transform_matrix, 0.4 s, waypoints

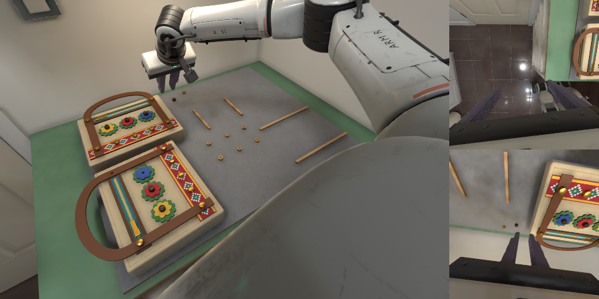R 705 -316 109, 55 -9 -83, 15 99 0, 26. L 380 300 247, 0 0 -100, 0 -100 0, 128. Base. Head -41 48. Camera 129 -52 487, 50 -44 -75, -66 -75 0
right matrix: -0.821 0.153 0.551 0.705 0.127 0.988 -0.085 -0.316 -0.557 0.000 -0.830 0.109; gripper: 0.026
left matrix: 1.000 0.000 0.000 0.380 0.000 -1.000 0.000 0.300 0.000 0.000 -1.000 0.247; gripper: 0.128
base: 0.000 0.000 0.000
head: -0.724 0.842

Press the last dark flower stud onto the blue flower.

right matrix: -0.807 0.153 0.570 0.757 0.124 0.988 -0.091 -0.354 -0.578 -0.003 -0.816 0.062
left matrix: 1.000 0.000 0.000 0.381 0.000 -1.000 0.000 0.300 0.000 0.000 -1.000 0.247
head: -0.722 0.841
